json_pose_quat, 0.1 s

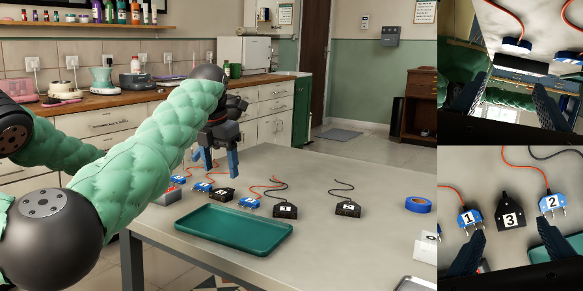R 514 509 78, 5 22 -97, 98 -21 0, 69. L 364 591 71, -16 -86 -48, 98 -18 0, 62. Camera 942 -304 378, -46 85 -26, 88 47 1
{"right": {"position": [0.514, 0.509, 0.078], "rotation": [0.071, -0.774, -0.623, -0.089], "gripper": 0.069}, "left": {"position": [0.364, 0.591, 0.071], "rotation": [0.325, 0.662, 0.550, -0.393], "gripper": 0.062}}

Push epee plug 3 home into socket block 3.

{"right": {"position": [0.512, 0.513, 0.074], "rotation": [0.071, -0.775, -0.622, -0.088]}, "left": {"position": [0.364, 0.591, 0.072]}}
